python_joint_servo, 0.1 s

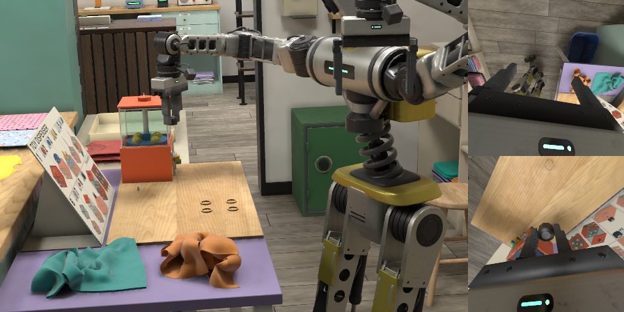R joints 70 89 -63 107 -88 97 -104, 354 -451 227, 0 0 -100, 85 53 0, 31. L joints 170 66 -141 92 -62 114 -103, 339 420 444, 0 0 -100, 84 -54 0, 110. Torso joints 473. Base. Camera 1163 1461 697, -45 -85 -27, -88 47 -4
right.servo_j([1.230, 1.552, -1.095, 1.861, -1.537, 1.697, -1.815])
right.gripper.move(0.031)
left.servo_j([2.964, 1.145, -2.460, 1.611, -1.086, 1.993, -1.804])
left.gripper.move(0.110)
torso.move(0.473)
base.move(0.000, 0.000, 0.000)

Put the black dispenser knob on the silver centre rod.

right.servo_j([1.269, 1.559, -1.038, 1.709, -1.543, 1.799, -1.918])
right.gripper.move(0.000)
